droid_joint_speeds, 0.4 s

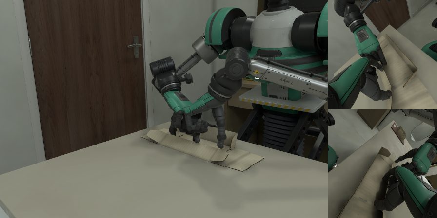R joints 47 37 -41 112 70 -76 -43, 464 -52 15, 19 0 -98, 0 100 0, 42, tips 12 8 124, 14 86 124, 6 43 69, -10 41 62, -21 40 56. L joints 64 35 -52 101 80 -81 -35, 483 50 41, 1 8 -100, -3 100 8, 41, tips 14 -8 125, 18 -84 126, 6 -43 74, -10 -40 66, -21 -39 59. Torso joints 183. Base. Camera 1052 521 319, -65 -72 -25, -74 67 -3

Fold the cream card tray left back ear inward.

[0.00, 0.00, 0.00, 0.01, 0.00, 0.00, 0.00, 0.60, 0.000, -0.007, 0.002, -0.002, 0.006, 0.001, 0.000, 0.000, 0.005, 0.000, 0.000, 0.008, 0.000, 0.000, 0.000, 0.00, 0.00, 0.00, 0.01, 0.00, 0.00, 0.00, 0.57, 0.000, 0.000, 0.000, -0.011, -0.005, 0.001, 0.000, 0.000, 0.000, 0.000, 0.000, 0.000, 0.000, 0.000, 0.000, 0.000, 0.000, 0.000, 0.000]
